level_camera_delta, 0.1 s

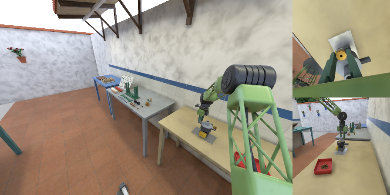R 518 612 745, 0 100 0, 85 0 53, 28. Base. Camera 740, 0 43 90, 100 0 0

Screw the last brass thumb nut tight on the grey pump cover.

R500500500500501500509
